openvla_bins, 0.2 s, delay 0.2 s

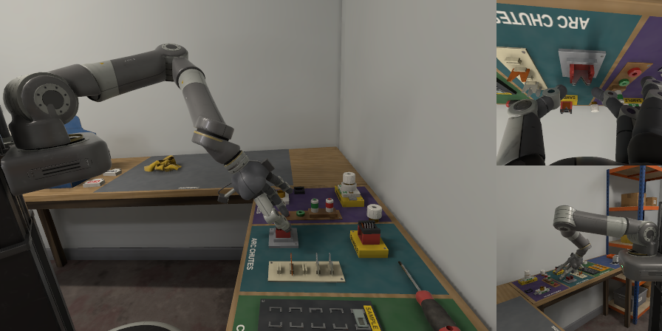R 91 133 698, 63 74 22, 8 -34 94, 45, tips 0 -35 176, 30 112 167, 0 33 178, -30 115 165. Base. Camera 414, -8 -95 -30

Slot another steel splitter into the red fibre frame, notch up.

141 137 95 128 126 141 81 128 127 128 128 129 128 128 128 128 128 128 128 128 128 128
